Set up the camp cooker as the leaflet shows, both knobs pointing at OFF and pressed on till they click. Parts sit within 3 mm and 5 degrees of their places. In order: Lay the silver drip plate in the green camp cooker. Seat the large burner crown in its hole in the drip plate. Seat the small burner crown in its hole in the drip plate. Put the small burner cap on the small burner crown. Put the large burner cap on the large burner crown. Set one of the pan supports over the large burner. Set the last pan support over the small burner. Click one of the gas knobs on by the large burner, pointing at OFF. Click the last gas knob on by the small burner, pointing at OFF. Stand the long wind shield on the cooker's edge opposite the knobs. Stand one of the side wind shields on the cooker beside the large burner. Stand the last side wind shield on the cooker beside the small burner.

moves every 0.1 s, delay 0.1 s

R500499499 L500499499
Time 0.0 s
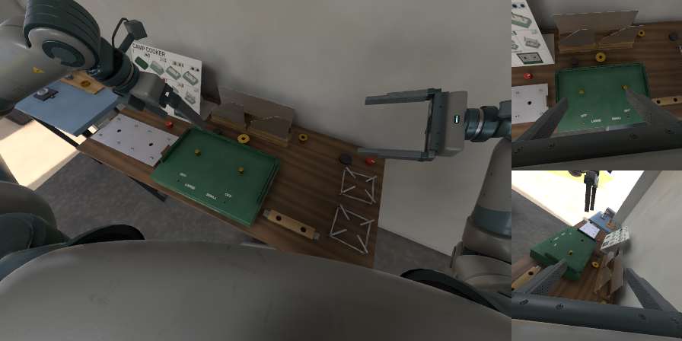C561 R569586328416539538523463590128e636622246 L448594342523592530591490460128e354561306 E508560

B500502499
B500507498
B499515495
B499523493
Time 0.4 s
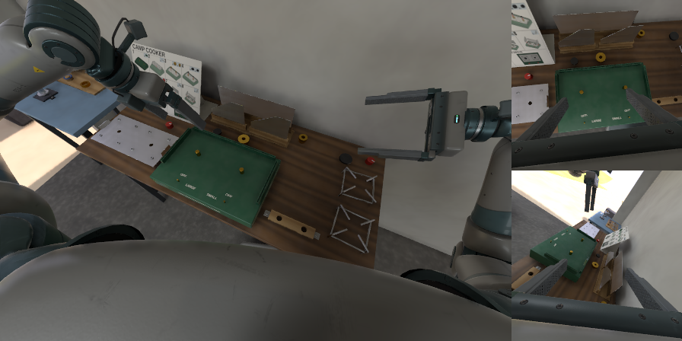C561 R569586328416539538524463590128e636622247 L447594342523593530591491460128e354561306 E508560

B498531490
B498538489
B498545486
B498550485
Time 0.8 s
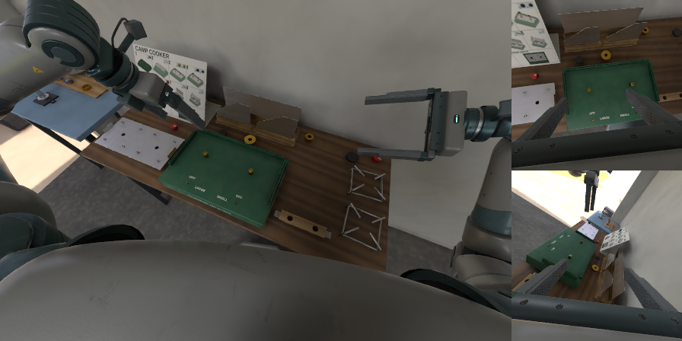C561 R569586328416539538523463590128e638622247 L447594342523592530591491460128e356561305 E508560

B498555483
B497560481
B497564479
B497567479
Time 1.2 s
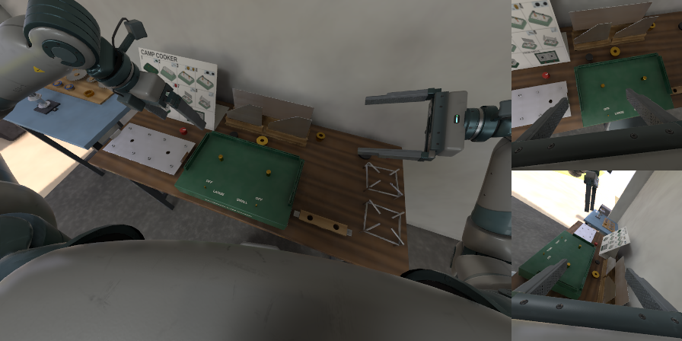C561 R569586328416539538524463590128e636622246 L448594342523592530591491460128e354561307 E508560

B498570479
B498572478
B497573477
B497573477
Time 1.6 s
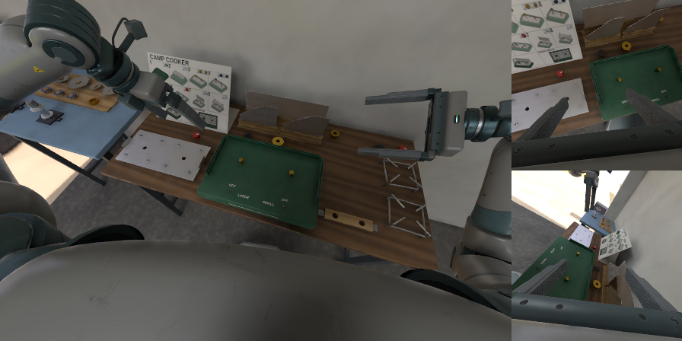C561 R569586328416539538523463590128e636622246 L448594342523592530591490460128e354561307 E508560

B497572477
B497571478
B497568479
B498565480
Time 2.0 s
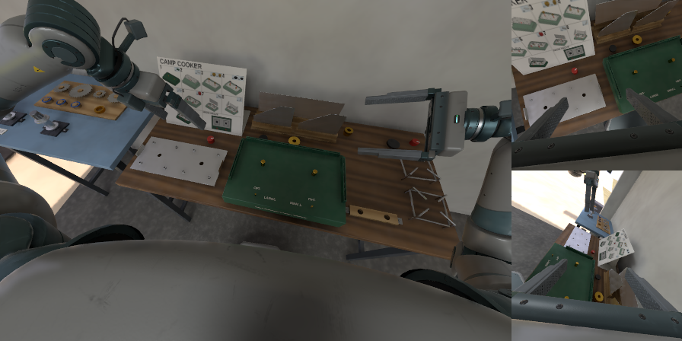C561 R569586328416539538523463590128e637622246 L448594342523592530591490460128e354561307 E508560

B498561481
B498557482
B498551484
B498545486
